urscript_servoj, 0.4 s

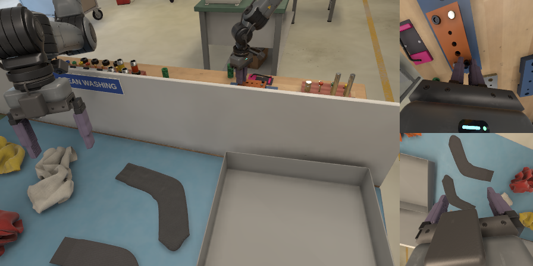R joints 25 -2 -1 92 -6 -103 7, 598 -221 386, 24 0 -97, 0 -100 0, 94. L joints 5 64 -104 109 10 -45 -56, -1 306 89, 0 0 -100, 58 -82 0, 16. Torso joints 786. Base. Camera 1017 15 727, -75 6 -66, 16 98 -9
servoj([0.4348, -0.0270, -0.0182, 1.5987, -0.1025, -1.7896, 0.1221]) # right
rq_move(0) # right
servoj([0.0845, 1.1133, -1.8124, 1.9041, 0.1811, -0.7852, -0.9766]) # left
rq_move(211) # left
set_torso([0.786])
set_base([0.000, 0.000, 0.0000])

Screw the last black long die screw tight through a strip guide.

servoj([-0.0681, 1.1201, -1.6306, 1.9064, 0.1701, -0.7842, -0.0828]) # left
set_base([0.000, 0.000, -0.0004])
